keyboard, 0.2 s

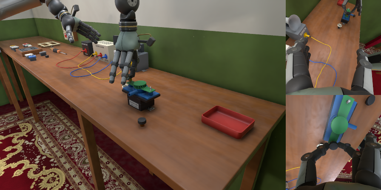R -57 230 638, -4 100 -8, -41 -9 -91, 19, tips 0 -19 144, 23 88 141, 0 18 146, -23 84 143. L -284 145 924, 63 59 -50, -56 -9 -82, 126, tips 0 76 145, 23 -74 147, 0 -74 147, -23 -74 147. Base. Camera 335, -2 44 90, 100 5 0

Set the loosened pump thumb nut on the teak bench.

R> q20 x15 index 0 -2 1
